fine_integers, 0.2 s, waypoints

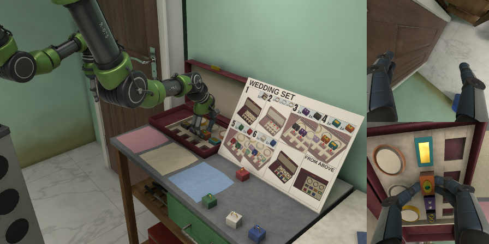R 607 -261 843, 0 0 -100, -93 36 0, 23, tips 0 -21 146, 12 19 146, -12 19 147. L 597 221 955, 48 0 -88, -88 0 -48, 126, tips 0 75 145, 12 -74 147, -12 -74 147. Camera -424 -798 1514, 75 46 -47, 51 -86 -4
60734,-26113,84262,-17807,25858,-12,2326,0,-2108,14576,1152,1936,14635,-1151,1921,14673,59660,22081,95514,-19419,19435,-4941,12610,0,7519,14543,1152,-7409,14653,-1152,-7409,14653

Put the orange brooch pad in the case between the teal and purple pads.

60737,-26145,83874,-17805,25861,-15,810,0,-1119,14303,1151,1015,14343,-1151,1011,14389,59670,22082,95507,-19409,19428,-4951,12610,0,7519,14543,1151,-7410,14652,-1152,-7410,14652
